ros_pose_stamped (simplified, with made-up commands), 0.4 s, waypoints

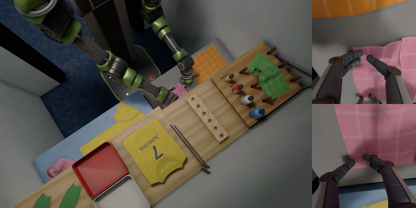R 439 39 -2, 3 0 -100, 100 -3 3, 25, tips 0 -30 146, 12 5 148, -12 20 147. L 449 215 -3, 0 0 -100, 97 -26 0, 10, tips 0 14 145, 12 -11 146, -12 -15 146. Base. Camera 664 -168 1376, -16 10 -98, 57 82 0
right_pose: {position: {x: 0.4390, y: 0.0386, z: -0.0019}, orientation: {x: 0.719, y: 0.695, z: 0.010, w: 0.011}}
right_gripper: {position: 0.0249}
right_thumb: {thumb_x: 0.0000, thumb_y: -0.0297, thumb_z: 0.1456}
right_index: {index_x: 0.0115, index_y: 0.0045, index_z: 0.1475}
right_middle: {middle_x: -0.0115, middle_y: 0.0201, middle_z: 0.1471}
left_pose: {position: {x: 0.4486, y: 0.2145, z: -0.0031}, orientation: {x: -0.792, y: -0.610, z: 0.001, w: 0.002}}
left_gripper: {position: 0.0100}
left_thumb: {thumb_x: 0.0000, thumb_y: 0.0144, thumb_z: 0.1452}
left_index: {index_x: 0.0115, index_y: -0.0105, index_z: 0.1461}
left_middle: {middle_x: -0.0115, middle_y: -0.0149, middle_z: 0.1461}
base: {forward: 0.0000, left: 0.0000, turn_left: 0.000}

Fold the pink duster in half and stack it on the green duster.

right_pose: {position: {x: 0.4378, y: 0.0389, z: -0.0020}, orientation: {x: 0.719, y: 0.695, z: 0.010, w: 0.011}}
right_gripper: {position: 0.0089}
right_thumb: {thumb_x: 0.0000, thumb_y: -0.0203, thumb_z: 0.1437}
right_index: {index_x: 0.0115, index_y: 0.0005, index_z: 0.1446}
right_middle: {middle_x: -0.0115, middle_y: 0.0132, middle_z: 0.1455}
left_pose: {position: {x: 0.4478, y: 0.2150, z: -0.0044}, orientation: {x: -0.792, y: -0.610, z: 0.000, w: 0.000}}
left_gripper: {position: 0.0132}
left_thumb: {thumb_x: 0.0000, thumb_y: 0.0179, thumb_z: 0.1459}
left_index: {index_x: 0.0115, index_y: -0.0176, index_z: 0.1463}
left_middle: {middle_x: -0.0115, middle_y: -0.0185, middle_z: 0.1468}
base: {forward: -0.0001, left: 0.0000, turn_left: 0.000}
